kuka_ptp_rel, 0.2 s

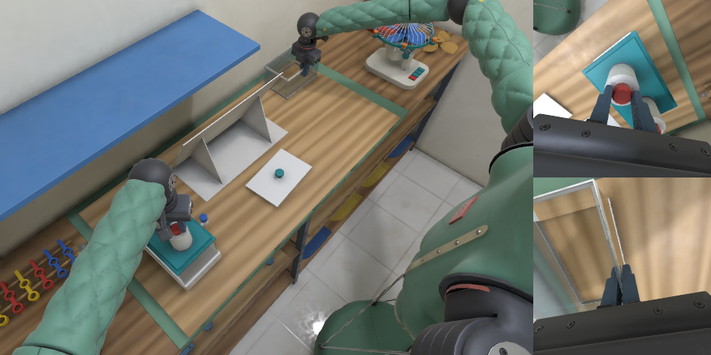R joints 88 62 -109 80 -87 68 -64, 821 -605 88, 0 0 -100, -99 15 0, 4. L joints 103 54 -111 117 92 -76 8, 686 246 242, 0 0 -100, 81 59 0, 28. Torso joints 772. Base. Camera 278 432 1021, 33 -46 -82, -82 -57 0

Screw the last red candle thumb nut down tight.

R: PTP_REL {A1 -0.35, A2 -0.15, A3 -0.07, A4 -0.21, A5 -0.03, A6 -0.39, A7 -0.03}
R: GRIP(0.3)
L: PTP_REL {A1 -1.01, A2 0.06, A3 0.64, A4 -0.09, A5 -0.54, A6 -0.14, A7 -23.83}
L: GRIP(16.9)
SET_torso({t1 5.1})
